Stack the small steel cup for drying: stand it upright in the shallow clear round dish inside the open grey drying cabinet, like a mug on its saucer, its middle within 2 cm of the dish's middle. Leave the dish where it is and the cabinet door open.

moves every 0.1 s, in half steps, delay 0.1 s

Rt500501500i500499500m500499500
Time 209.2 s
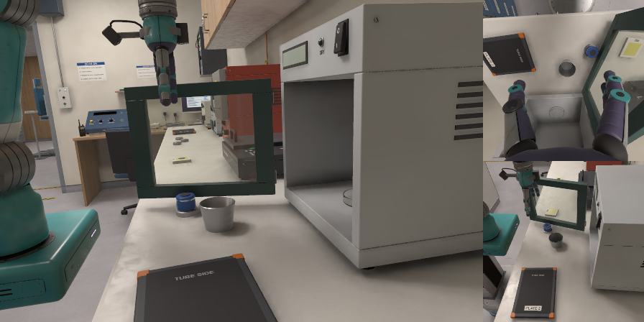C512 R471503393500600500481500598106t500437622i510562623m490562623e407458397

R503504501504508502500t500509500i500491500m500491500
R506512501511518505500t500509502i500497501m500497501
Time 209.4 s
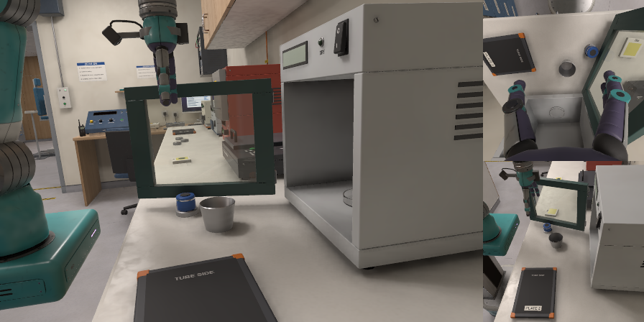C512 R471503393500600500482500598106t500438622i510561623m490561623e407458397

R512520500515532509500t500514504i500490503m500490503
R514528500522546512500t500502499i500497499m500497499
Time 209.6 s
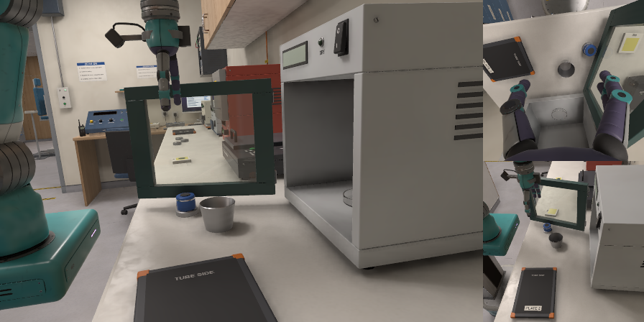C512 R472505393498600505491494599098t500445624i510557624m490557624e408458397

R516534502527554516500t500499498i500499499m500499499
R514538500530558516500t500497497i500501498m500501498
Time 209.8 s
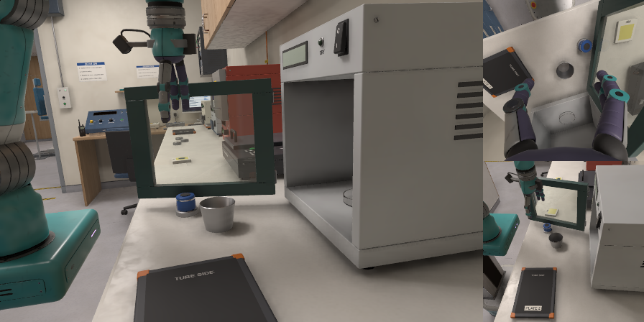C512 R474508394495599515510485598090t500448624i510552625m490552625e411460395

R517538501530560516500t500500499
R517538501531562518500t500513502i500489502m500489502
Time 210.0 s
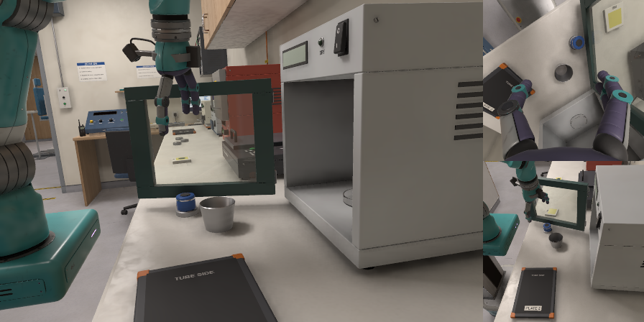C512 R476512394493596528533476591093t500446623i510554624m490554624e415461393

R514540500533562517500t500501500i500498500m500498500
R514540500532562515500t500507501i500495501m500495501
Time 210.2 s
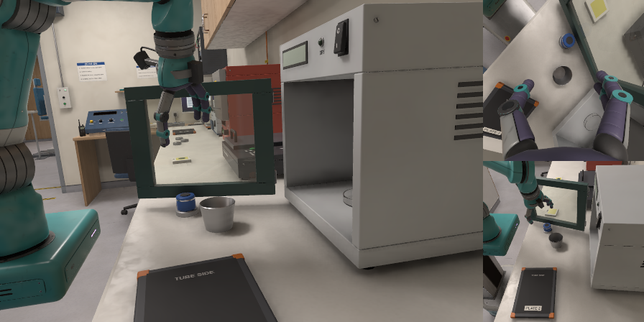C512 R478516394495591541555469577083t500452624i510549624m490549624e417462390

R513540501530562516500t500514500i500490501m500490501
R513540501530562516500t500501500i500499500m500499500
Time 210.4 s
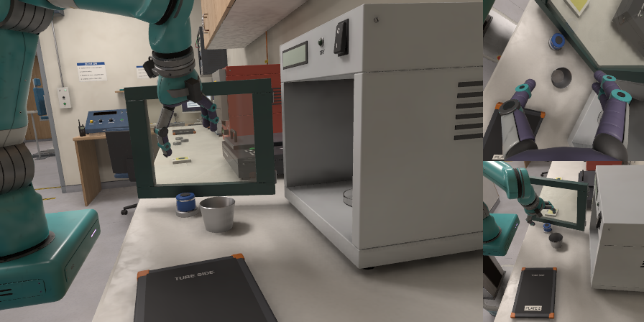C512 R479521395500585552574465558080t500454624i510548625m490548625e418463388

R513540501530564516500t500491498i500505498m500505498
R513540501531562518500
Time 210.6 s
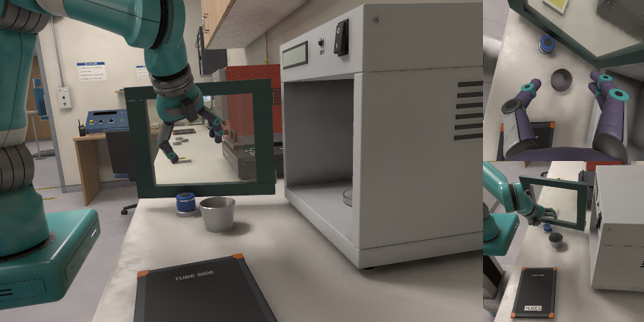C512 R481525395509579560587464534073t500458624i510545625m490545625e417463386

R511542502531562518500
R511542502530562516500
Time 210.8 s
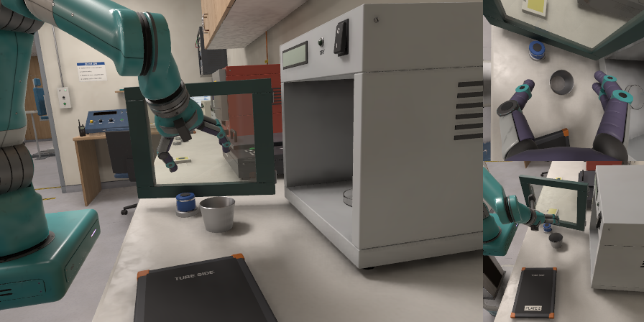C512 R482530395518572566594468508086t500449622i510550623m490550623e417463384

R509540503530562516500i500501500m500501500
R509540503530562516500
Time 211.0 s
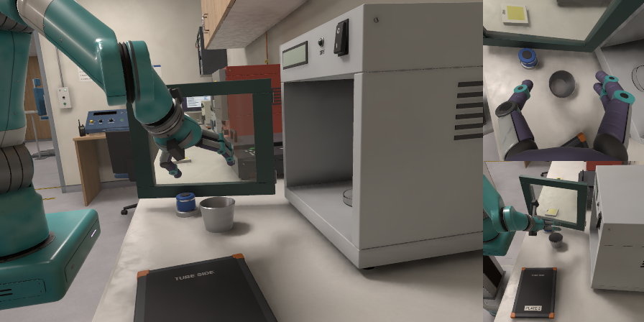C512 R484534396530566569595475482088t500448622i510551623m490551623e417463383

R509538503529560515500
R509534503526554514500
